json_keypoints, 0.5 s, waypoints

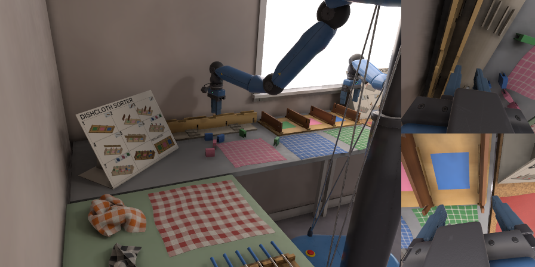R 576 -120 132, 0 0 -100, 49 -87 0, 93. L 403 633 112, -1 0 -100, -82 -57 1, 28. Base. Camera -1168 651 629, 92 4 -38, 4 -100 0
{"right": {"points": [575.2, -119.8, 251.6, 547.8, -70.8, 131.5, 603.4, -168.6, 131.6]}, "left": {"points": [403.8, 633.7, 232.2, 383.6, 619.6, 112.4, 422.8, 646.7, 112.0]}, "base": [0.0, 0.0, 0.000]}

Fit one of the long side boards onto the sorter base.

{"right": {"points": [575.1, -119.9, 251.6, 547.7, -70.8, 131.5, 603.4, -168.6, 131.6]}, "left": {"points": [425.6, 653.5, 214.2, 403.1, 644.4, 94.3, 447.3, 662.3, 94.1]}, "base": [0.0, 0.1, 0.000]}
